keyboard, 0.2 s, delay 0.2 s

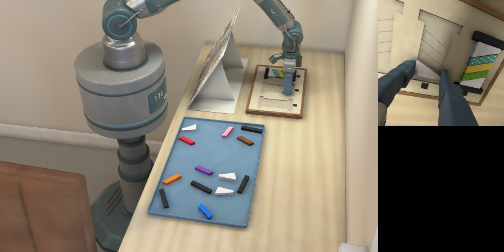R 353 1179 1723, 3 99 11, 23 -11 97, 54. Base. Camera 1992, -3 63 78, 100 5 0

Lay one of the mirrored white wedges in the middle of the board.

> z15
